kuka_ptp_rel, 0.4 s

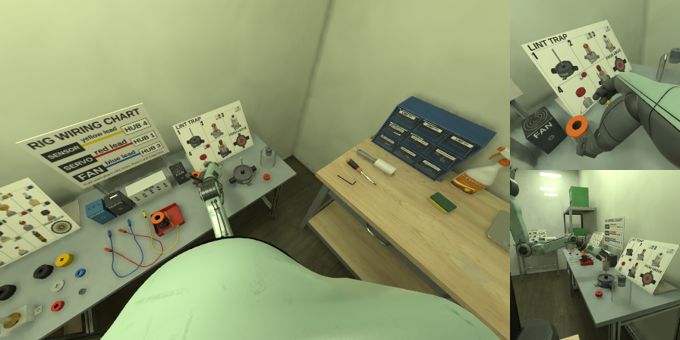R joints -4 4 103 -7 -51 68, 696 59 124, 52 50 -69, 69 -73 -1, 95, tips 19 -1 149, 31 113 150, 8 113 150, -13 48 80. Torso joints 745. Camera 101 -24 867, 57 -20 -80, -33 -94 0

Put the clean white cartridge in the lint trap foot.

PTP_REL {A1 -1.62, A2 1.34, A3 -4.72, A4 -2.19, A5 3.03, A6 2.69}
GRIP(91.9)
SET_thumb({thumb_x 0.0, thumb_y 2.0, thumb_z 0.0})
SET_index({index_x 0.0, index_y -2.6, index_z 0.0})
SET_middle({middle_x 0.0, middle_y -4.2, middle_z -0.4})
